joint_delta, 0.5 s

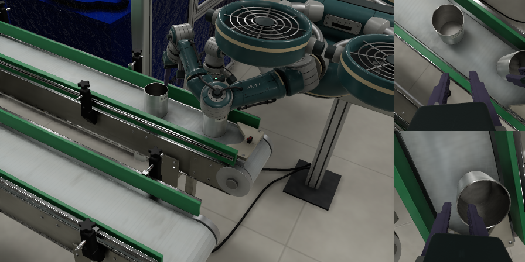R joints 76 -18 -85 58 -107 90 -80, 311 110 128, 0 0 -100, -40 -92 0, 24. L joints 65 49 -46 97 79 -94 -7, 415 195 238, 25 -28 -93, -73 -68 0, 29. Torso joints 525. Camera -155 1210 1006, 32 -70 -64, -88 -47 8

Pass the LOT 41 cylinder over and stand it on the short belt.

R482604529723486562741504 L499500500500499501500500
